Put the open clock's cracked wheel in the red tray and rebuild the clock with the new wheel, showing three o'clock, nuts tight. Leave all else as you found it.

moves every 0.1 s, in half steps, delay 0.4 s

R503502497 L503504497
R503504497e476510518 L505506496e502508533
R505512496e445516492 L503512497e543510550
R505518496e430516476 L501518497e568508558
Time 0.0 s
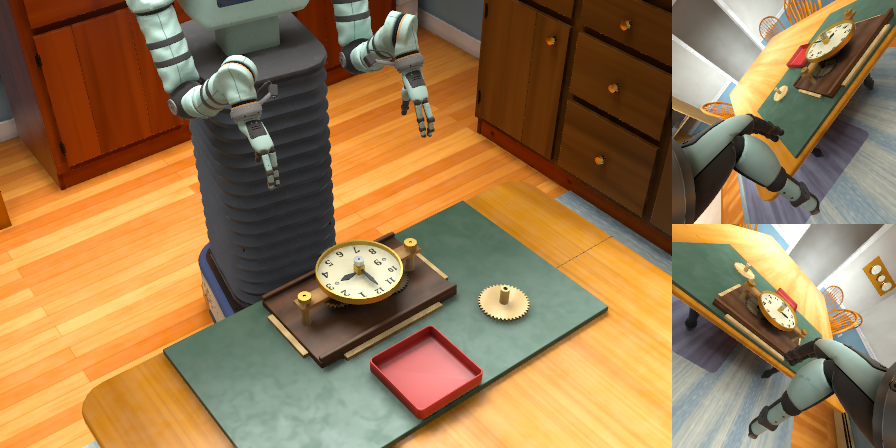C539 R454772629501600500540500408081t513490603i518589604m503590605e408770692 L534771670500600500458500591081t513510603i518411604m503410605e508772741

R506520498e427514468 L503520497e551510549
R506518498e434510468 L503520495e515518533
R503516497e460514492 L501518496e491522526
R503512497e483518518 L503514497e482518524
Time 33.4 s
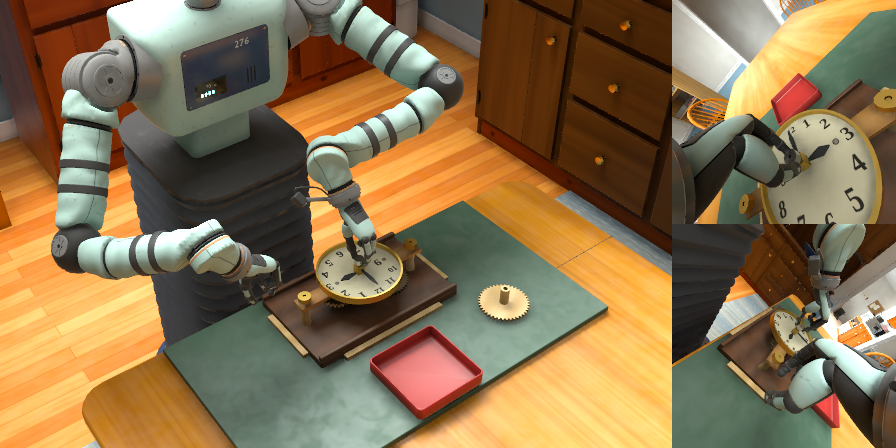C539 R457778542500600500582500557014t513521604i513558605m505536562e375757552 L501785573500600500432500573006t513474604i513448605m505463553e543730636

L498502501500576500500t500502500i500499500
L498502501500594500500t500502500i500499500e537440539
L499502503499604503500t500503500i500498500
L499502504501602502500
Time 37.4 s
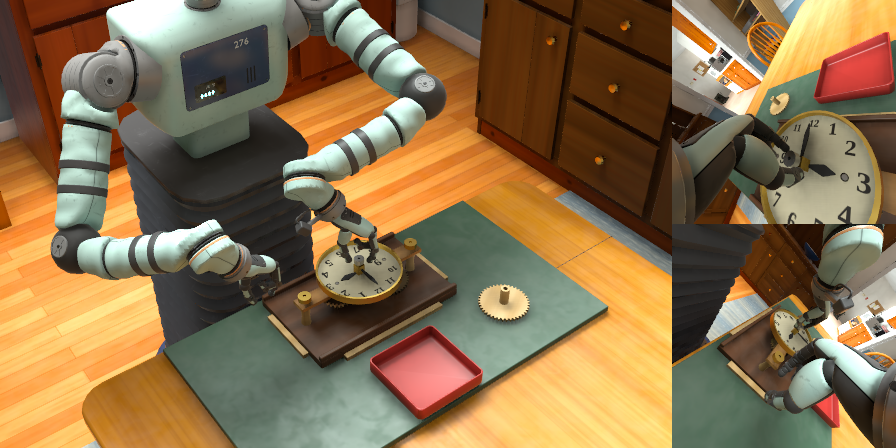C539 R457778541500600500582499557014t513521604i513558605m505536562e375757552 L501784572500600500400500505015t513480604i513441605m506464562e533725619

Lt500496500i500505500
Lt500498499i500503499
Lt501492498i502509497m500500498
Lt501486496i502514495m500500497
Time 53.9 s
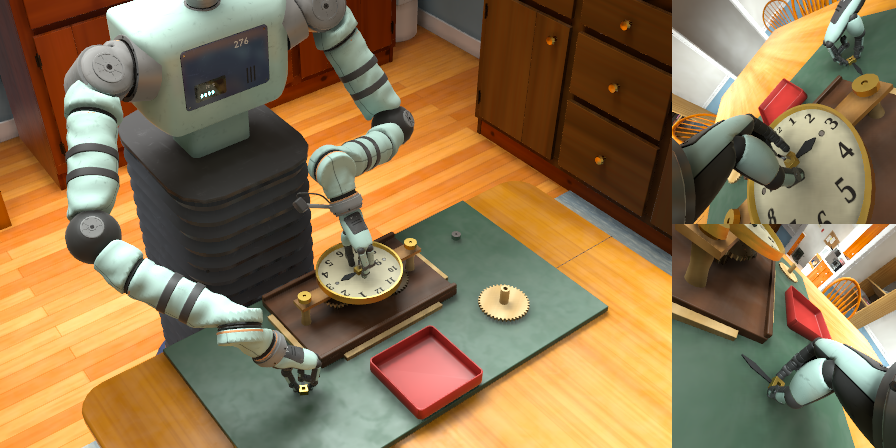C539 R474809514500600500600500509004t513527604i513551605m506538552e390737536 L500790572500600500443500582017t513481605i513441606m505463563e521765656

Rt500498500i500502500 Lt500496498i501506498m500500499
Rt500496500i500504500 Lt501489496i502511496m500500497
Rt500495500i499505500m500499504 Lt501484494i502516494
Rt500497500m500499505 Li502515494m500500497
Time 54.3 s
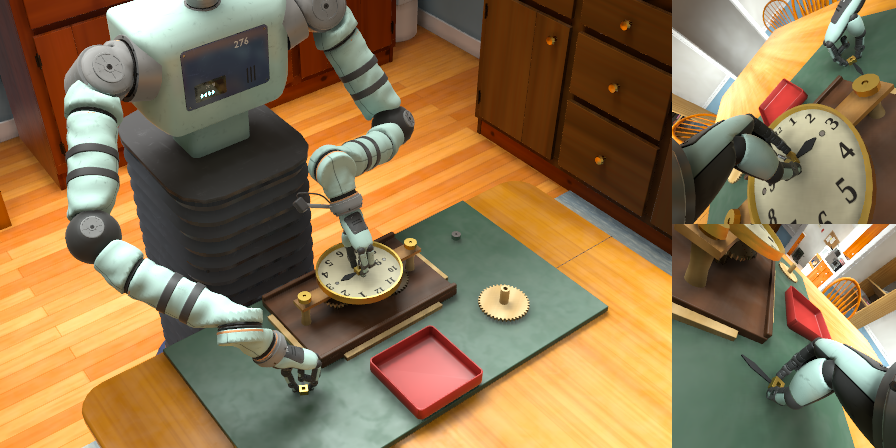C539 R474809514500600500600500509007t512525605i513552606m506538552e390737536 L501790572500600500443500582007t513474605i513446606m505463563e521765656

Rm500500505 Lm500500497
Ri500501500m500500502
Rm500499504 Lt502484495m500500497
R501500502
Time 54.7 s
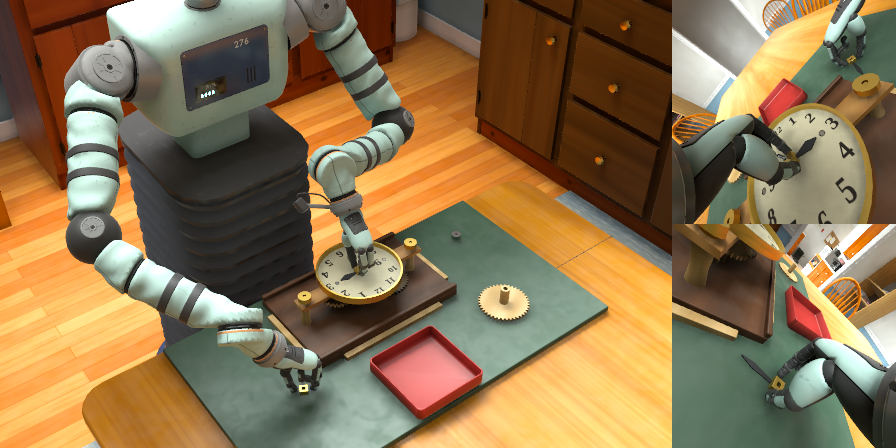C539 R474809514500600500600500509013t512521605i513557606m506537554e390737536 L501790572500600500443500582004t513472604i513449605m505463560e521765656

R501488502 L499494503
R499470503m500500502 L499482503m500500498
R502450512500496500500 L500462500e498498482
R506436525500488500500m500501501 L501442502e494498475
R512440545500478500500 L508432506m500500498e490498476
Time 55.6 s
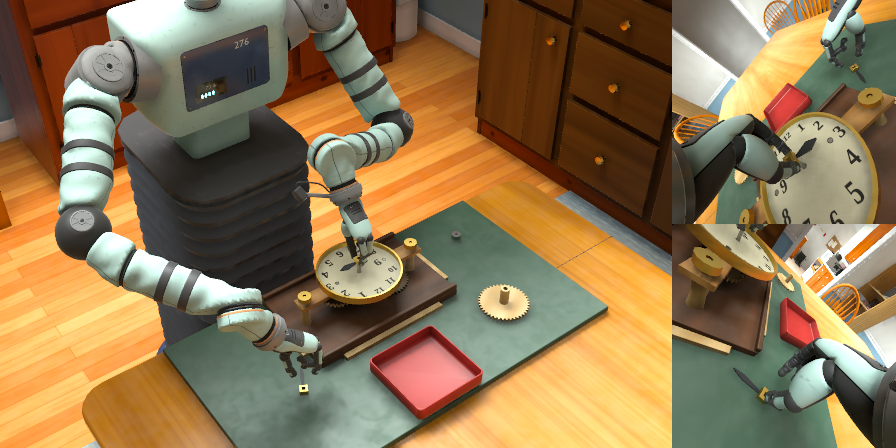C539 R475798517500600499599500513014t512521605i513558606m506536562e387731533 L501782572500600500443500582003t513472604i513449605m506463555e520765653

R521466575502466499500 L591518557
R521472573500466500500 L591520557
R519480574500466500500e537486499 L589518556
R518492570502468499500 L586524555
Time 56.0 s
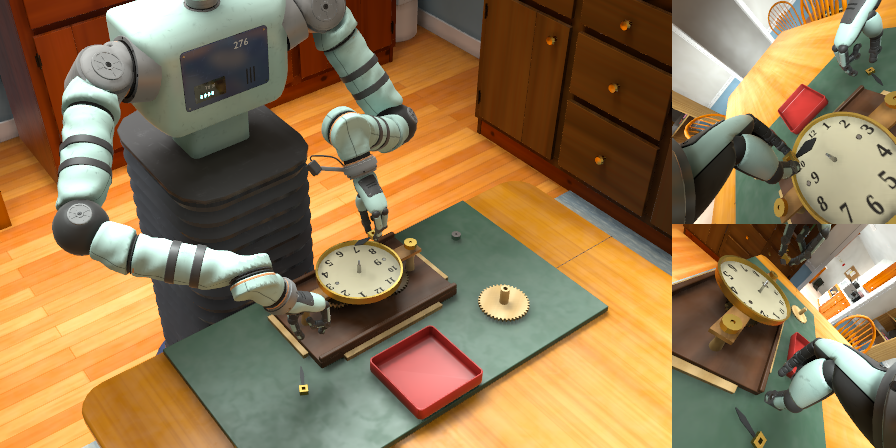C539 R479789532500600499593500536014t512521605i513558606m506537562e389727531 L510772578500600500443500582003t513472604i513449605m506463553e524764658

R515506562502470499500 L584532554
R509522543500480500500 L579548551
R503536518 L568566544
R499536503 L552578534
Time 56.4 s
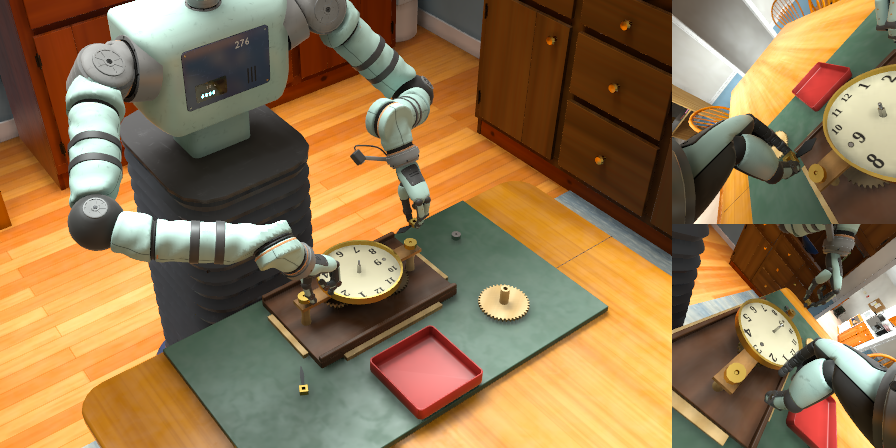C539 R484782548500600499580500559014t512521605i513558606m506537562e395725531 L531776590500600500443500582003t513472604i513449605m506463553e534758678

R497526499 L537584524
R497516499 L519582515
L506576505
L498560501
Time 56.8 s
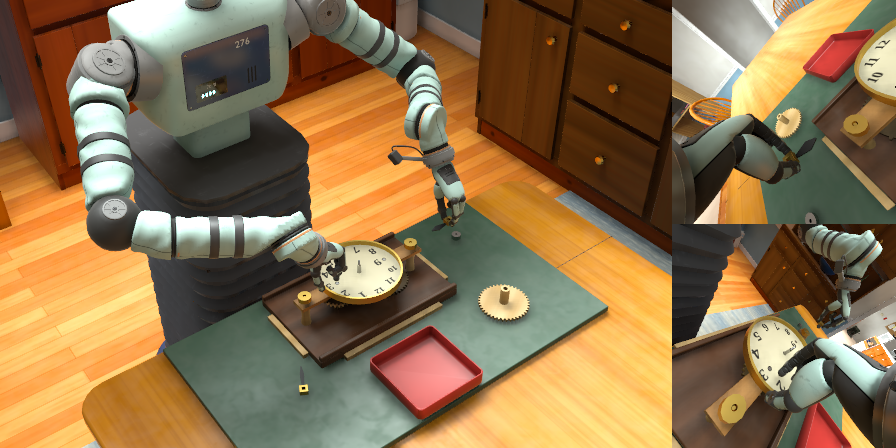C539 R487786558500600500571500571014t512521605i513558606m506537562e401729533 L548786601499600500443499582003t513472604i513449605m506463553e535753694

L496538501
L496520501
hold
hold
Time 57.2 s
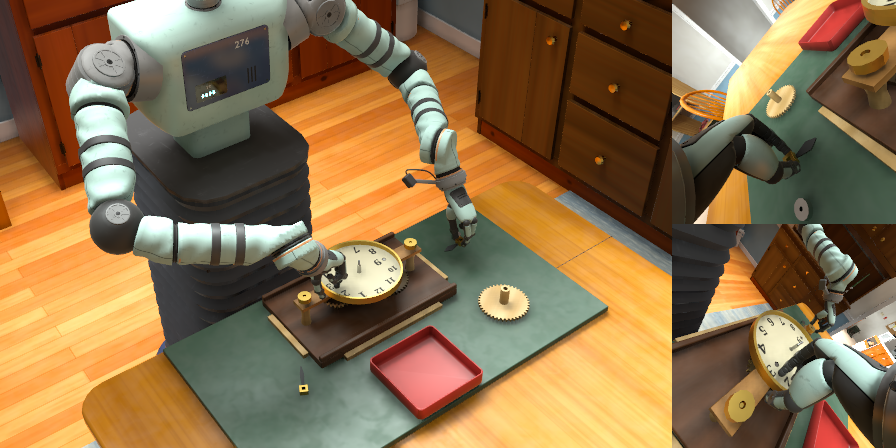C539 R487790557500600500571500571014t512521605i513558606m506537562e401731534 L554804605500600501443499582003t513472604i513449605m506463553e531756697

hold
hold
hold
hold
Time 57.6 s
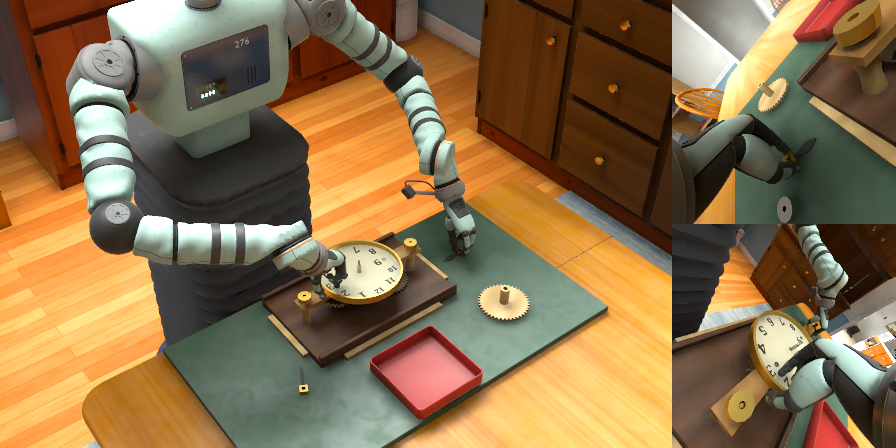C539 R487790557500600500571500571014t512521605i513558606m506537562e401731534 L554809605500600500443500582003t513472604i513449605m506463553e529757697

R496502499
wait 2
Lt501486495i502513496
Lt501494498i501506498
Lt500501500i500499500
Lt500501500
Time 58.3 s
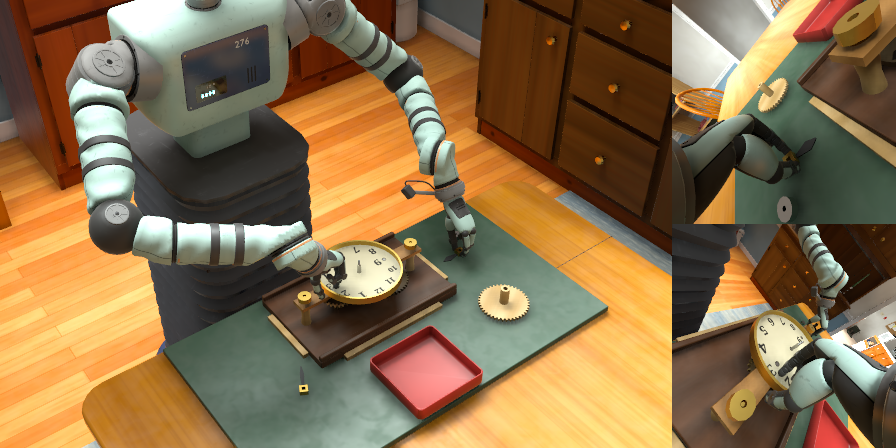C539 R486790557500600500571500571014t512521605i513558606m506537562e401731534 L554809605500600500443500582003t513472604i513449605m506463553e529757697

Lt500501500i500498500
Lt500502500i500498500
Lt500504500i500496500
Lt500507500i500494500m500499503
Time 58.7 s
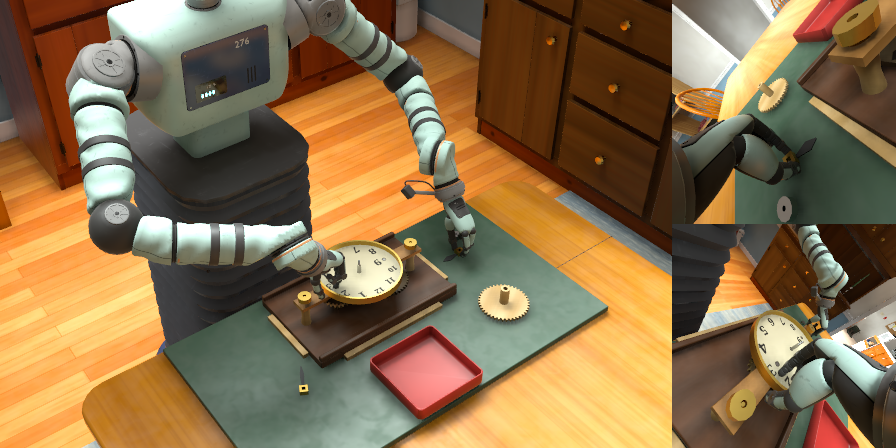C539 R486790557500600500571500571014t512521605i513558606m506537562e401731534 L554809605500600500443500582005t513473604i513448605m506463553e529757697

Lt500508500i499493500m500500505
Lt500507500i499494500m500500505
Li500495501m500500505
Lt500501500i500496500m500501505
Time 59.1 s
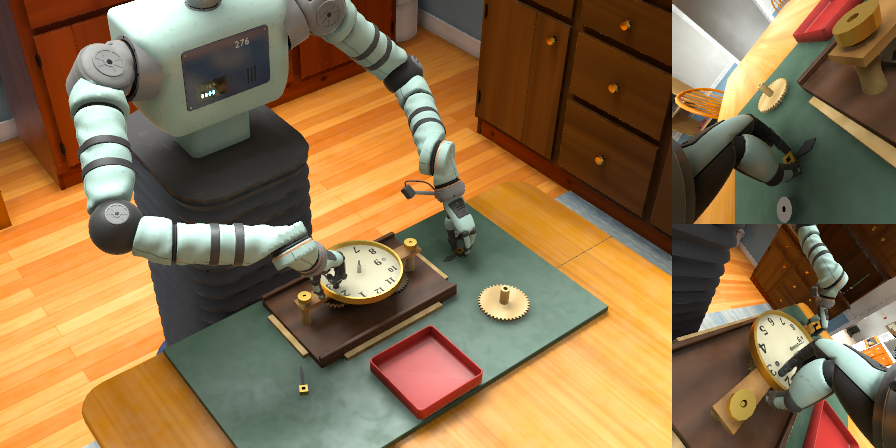C539 R486790557500600500571500571014t512521605i513558606m506537562e401731534 L554809605500600500443500582008t513475604i513445605m506463553e529757697

Lt500497500i501500500
L497490499t501490499i501508499m500501501
L497470499t501484496i501514497m500500497
L488450495500512500500t501484496i501515497m500500497
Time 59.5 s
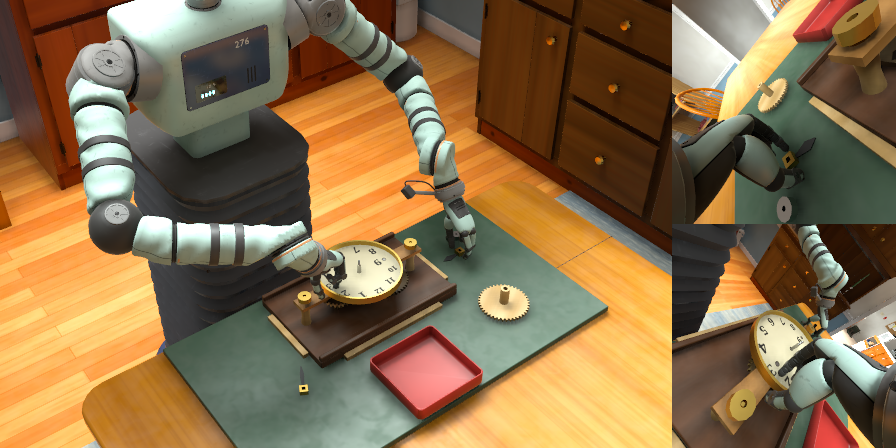C539 R486790557500600500571500571014t512521605i513558606m506537562e401731534 L554809605500600500443500582018t512482604i513439605m506463559e529757697

L471436488500530500500t499506501i499496501m500500501
L452434479500548500500t499511503
L439436473500562500500
L429444468500574500500
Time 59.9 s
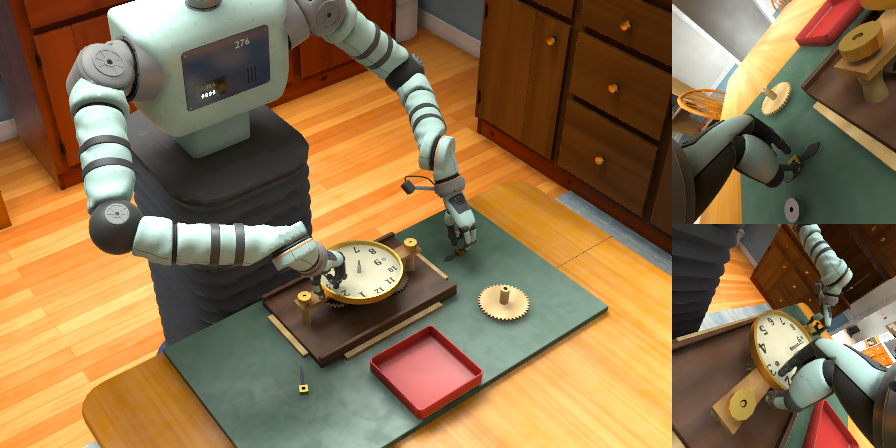C539 R486790557500600500571500571014t512521605i513558606m506537562e401731534 L554805605500600500444500583002t513471602i514449603m506464560e530757697

L422454464501582502500
L417468461501586502500
L417480461499586503500e527486431
L419490462499584503500e514500424
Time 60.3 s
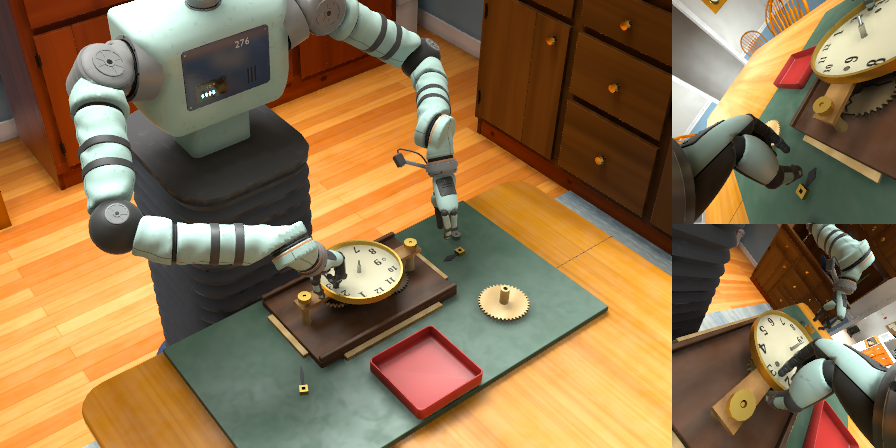C539 R486790557500600500571500571014t512521605i513558606m506537562e401731534 L543790600501600501480500598012t512478604i513443605m506464562e538747697

L422500466501580502500e507504416
L444514475501556502500
L476530489501524502500
L493532498498506501500
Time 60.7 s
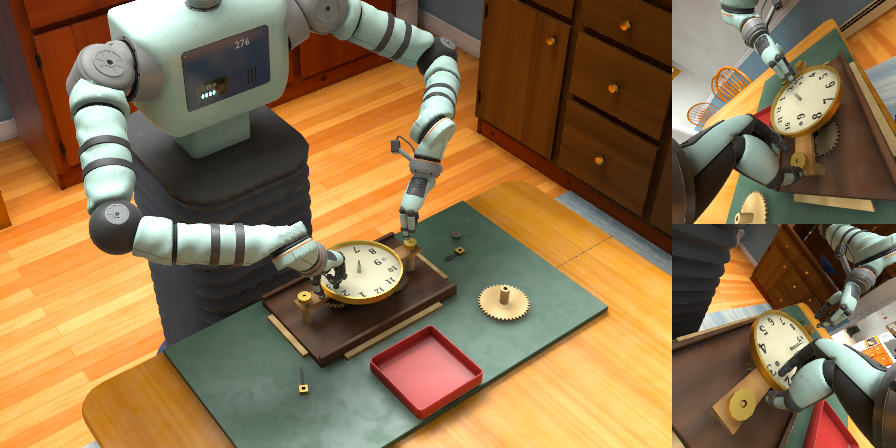C539 R486790557500600500571500571014t512521605i513558606m506537562e401731534 L525784591501600500543499590014t512479605i513442605m506464562e546741685

L499526503
L499516503
hold
hold
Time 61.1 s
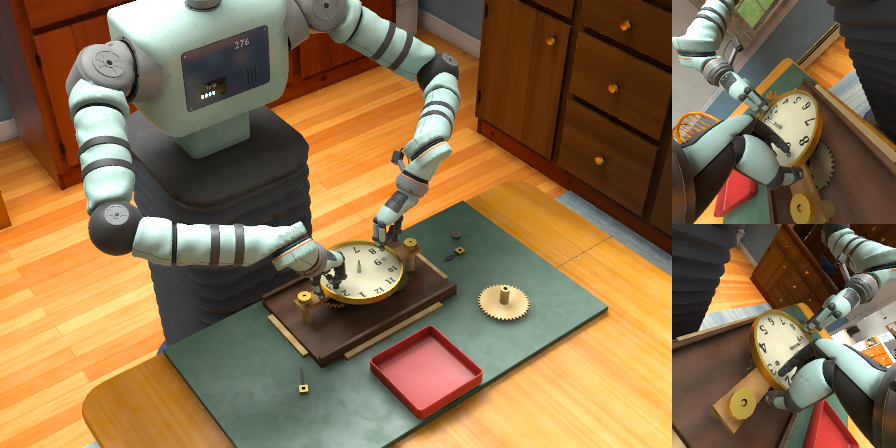C539 R486790557500600500571500571014t512521605i513558606m506537562e401731534 L516788587500600501571500571014t512479605i513442605m506464562e546744673

hold
hold
Rt500505500i500495500 Lt500495500i500502501
Rt500506500i500494500 Lt500494500i500503501
Ri500493500 Li500504500
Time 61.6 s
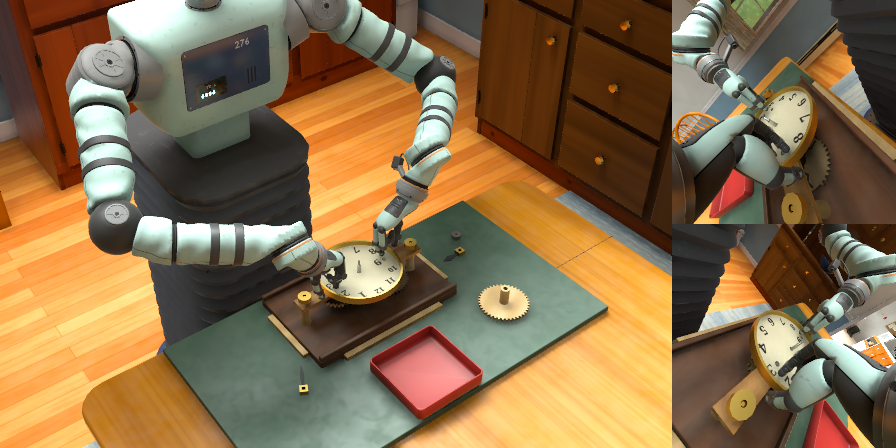C539 R486790557500600500571500571014t512521605i513558606m506537562e401731534 L516790587500600500571500571014t512479605i513442605m506464562e545746673

Rt501505500i501493500 Lt500495500i500507500
Rt500505500i501493500 Lt500495500i500507500
Rt500505500i501493500 Lt500495500i501507500
Rt500505499i501493499 Lt500495500i501509499
Rt500505500i500498499 Lt500495500i501509499
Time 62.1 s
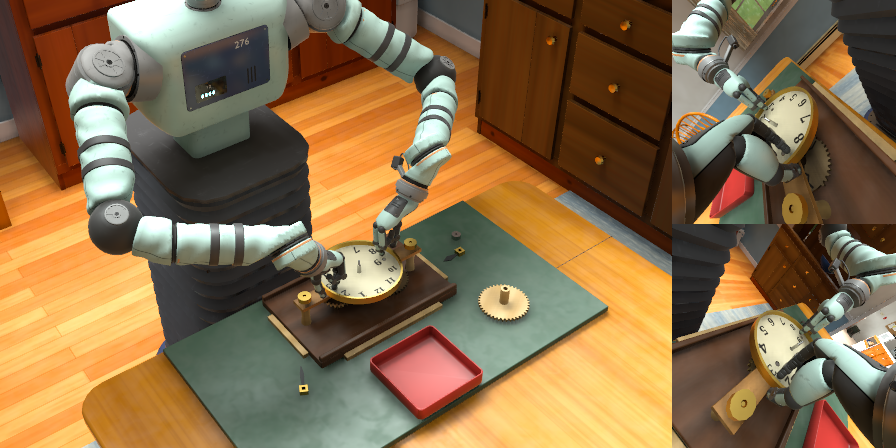C539 R486790557500600500571500571007t512525605i513553606m506537562e401731534 L516790587500600500571500571008t512474605i513444606m506464562e545746673

Rt500505500 Lt500495500i501508499
Rt500504500 Lt500498500i501504499
Rt500505498i501491498 Lt501491497i502511496m500500499
Rt501511495i503483494m500500497 Lt502484492i503517492m500500497
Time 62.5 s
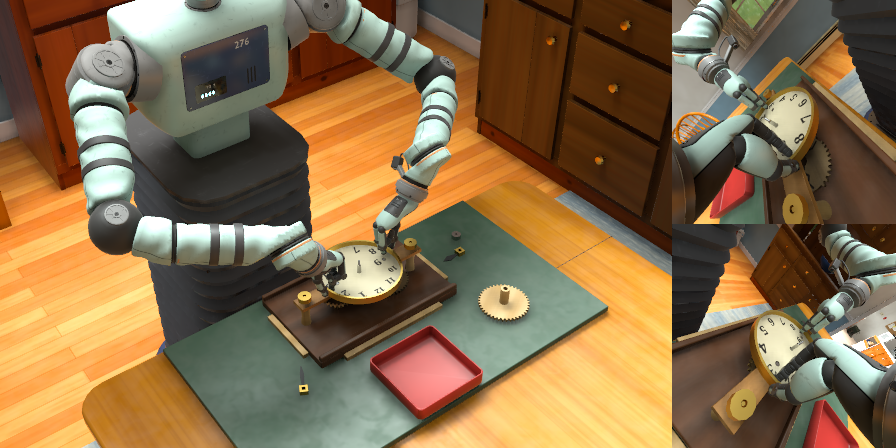C539 R486790557500600500571500571000t513531605i514547606m506537562e401731534 L516790587500600500571500571000t513469605i513450606m506464562e545746673

Rt502517491i505476489 Lt503479490i504519490
Rt502517492 Lm500500497
Rm500500497 Lt502478491i503521490m500500497
Ri504480490
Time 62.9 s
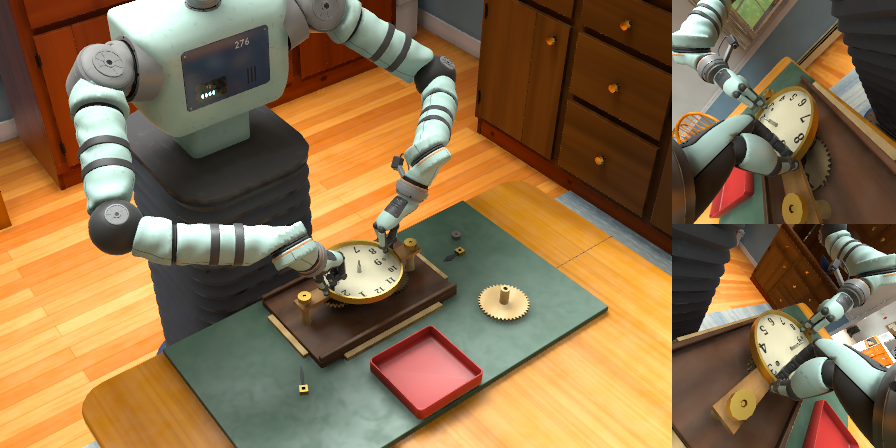C539 R486790557500600500571500571000t513534605i513547606m506537562e401731534 L516790587500600500571500571000t513467605i514456606m506464562e545746673

Rt502518492m500500497 Lt503479491m500500497
Rm500500497
hold
R496498499 L499500503i504522490m500500498
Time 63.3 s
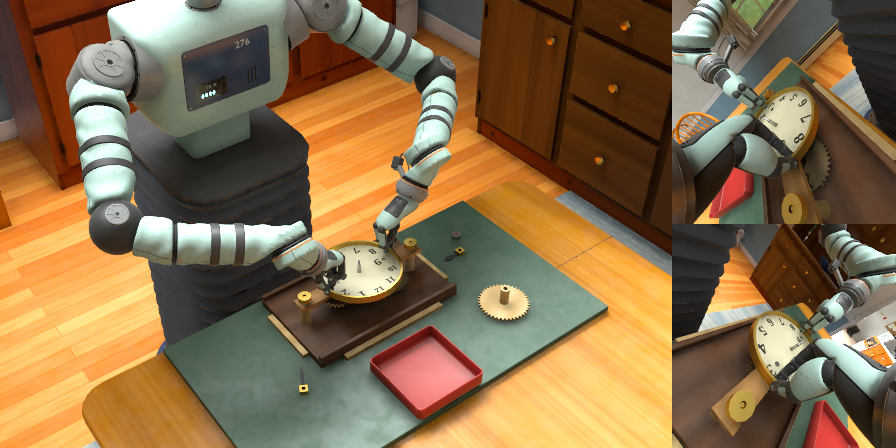C539 R486790557500600500571500571000t513534604i514544606m506537559e401731534 L516790587500600500571501571000t513466604i514456605m506464558e545746673

R496488499m500500498 L499490503
R497474499 L498476501
R498458501 L500458500m500499499
R496442501m500501499 L500442500
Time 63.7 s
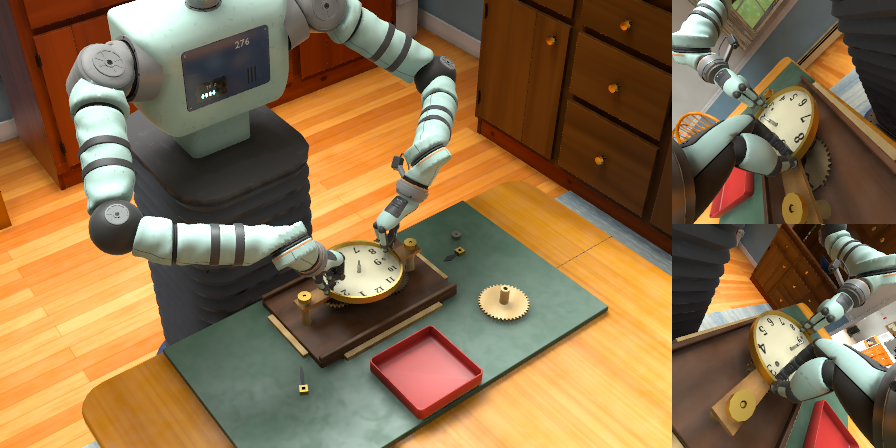C539 R486790557500600500571500571000t513534604i514544606m506537555e401731534 L516790587500600500571500571000t513465604i514455606m506464555e545746673

R495430497 L496430501
R486432490 L487432492
R460456466 L461454468
R437482444 L437480446e491506423
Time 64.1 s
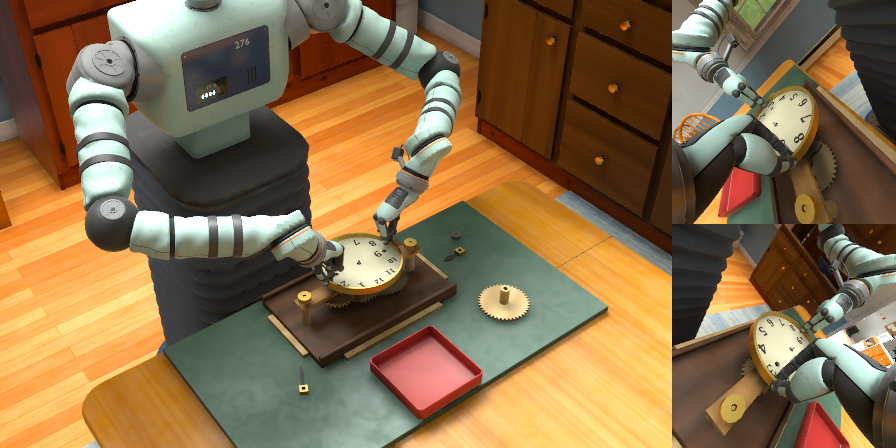C539 R486783557500600500571500571000t513535604i514545606m506537554e400728533 L516783587500600500571500571000t513465604i514455606m506463553e547743673

R423500434 L425498435e479518412
R420508431 L420506433e472516410
R420510431 L420510433e464514411
R420512433 L422512436500500500500e458512413
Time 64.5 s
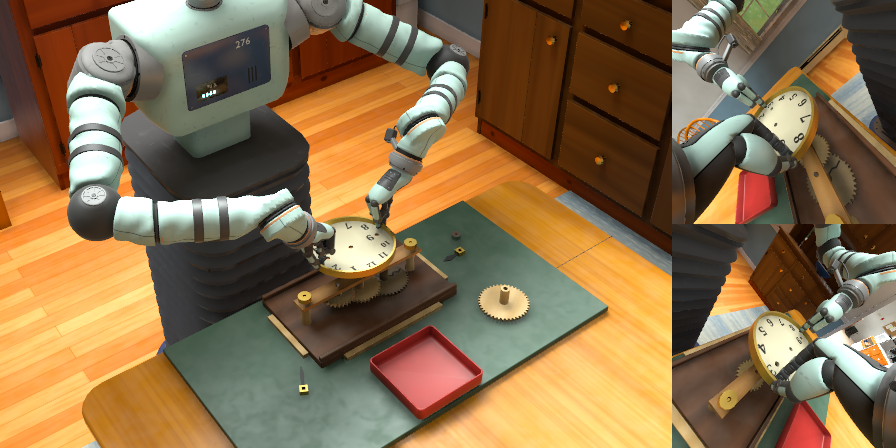C539 R481770552500600499571500570000t513535604i514545606m506538553e396720529 L510771582500600500571500571000t513465604i514455606m506463553e550736668

R423516434 L423514436e453510416
R423516434 L423516436e448506420
R423516434 L423516436e443502424
R425520435 L425520435e438502429
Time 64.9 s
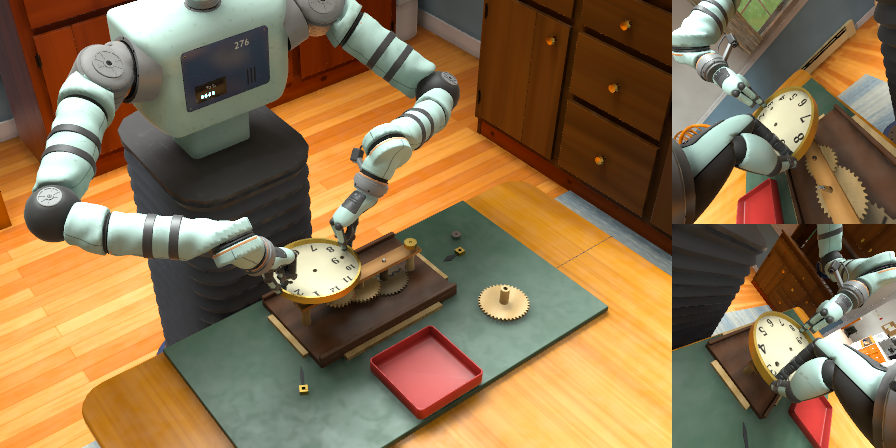C539 R464772537501600500571499571000t513535604i514545606m506538553e380718529 L493772567500600501571500571000t513465604i514455606m506463553e543741649

R428530437 L427530439e432504435
R432544442 L432542444
R441560451 L443560453
R457570463 L457572463
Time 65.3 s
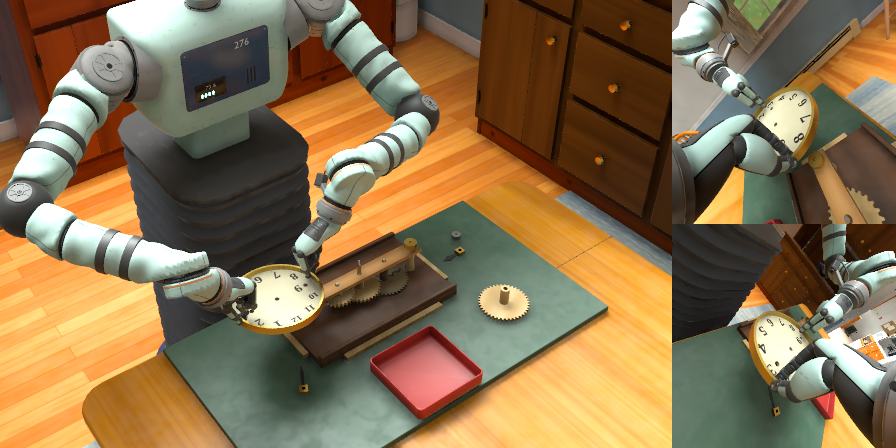C539 R447775522501600500571499571000t513535604i514545606m506538553e368717530 L476776552500600501571499571000t513465604i514455606m506463553e532743631

R477578480 L475578481
R492578494 L492580494
R498572501e526532504 L499576503
R501564502e526526502 L501566504
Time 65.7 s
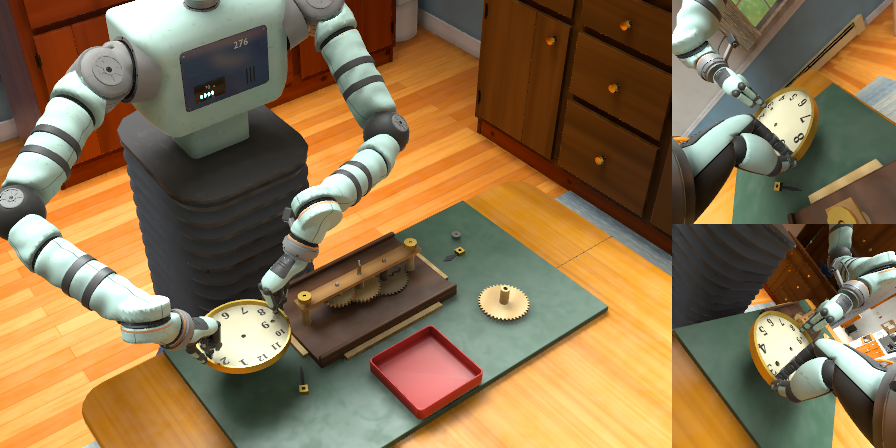C539 R433786510501600501571499571000t513535604i514545606m506538553e363721533 L462787539500600501571499571000t513465604i514455606m506463553e516746619

R501544502 L501548504
R499526503 L501528504
R501510502 L501514504
R501502502
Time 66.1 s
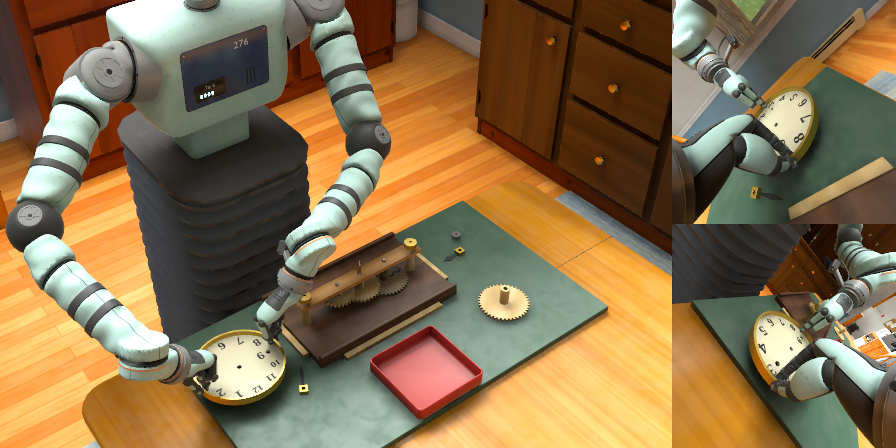C539 R431803508501600501571499571000t513535604i514545606m506538553e368730534 L460803537500600501571500571000t513465604i514455606m506463553e507750618

hold
L501504502
Rt501516493i504478490 L501502502
hold
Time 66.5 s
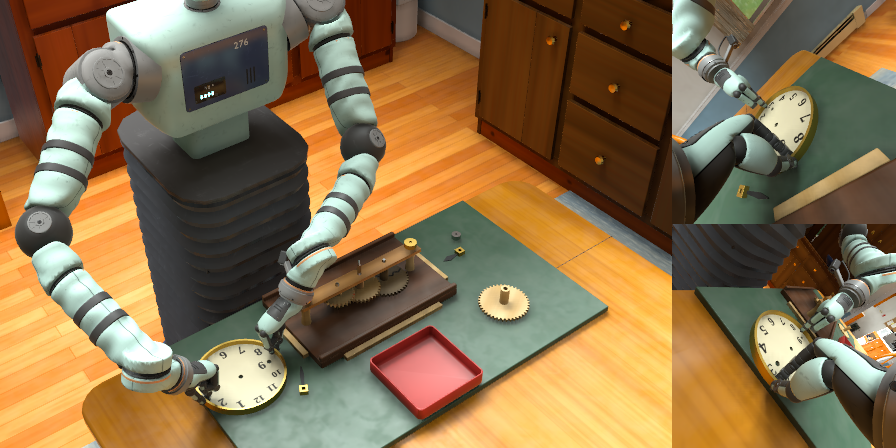C539 R431808508500600500571500571000t513535604i514545606m506538553e370733535 L460808537500600500571500571000t513465604i514455606m506463553e504752619

L501502502
hold
Rt501513495i503483493 Lt503484494i503517493
Rt500504498i501494498 Lt501495498i501506498
Rt500499500i500501500 Lt500501500i500499500
Rt500499500i500501500 L501504502t500501500
Rt500499500i500502500 Lt500502500i500499500
Rt500498500i500502500 Lt500502500i500498500
